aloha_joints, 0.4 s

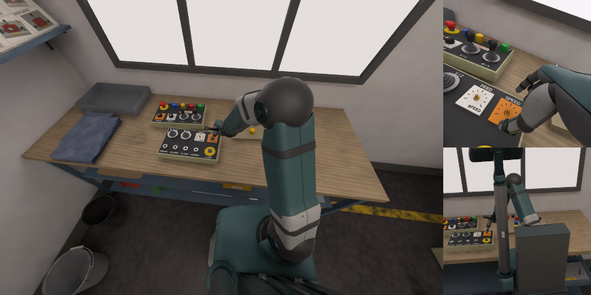R joints -26 29 120 -13 37, 550 276 101, 2 41 -91, 100 -4 1, 43, tips 15 7 124, 15 87 126, 6 44 74. Torso joints 607. Base. Camera 11 180 747, 57 5 -82, 9 -100 0
[-0.456, 0.511, 2.090, -0.222, 0.644, 0.45, 0.015, 0.007, 0.124, 0.015, 0.087, 0.126, 0.006, 0.044, 0.074, 0.607, 0.000, 0.000, 0.000]

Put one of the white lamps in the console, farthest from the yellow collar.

[-0.444, 0.503, 2.060, -0.177, 0.612, 0.28, 0.015, 0.019, 0.124, 0.015, 0.076, 0.126, 0.006, 0.044, 0.075, 0.607, 0.000, 0.000, 0.000]
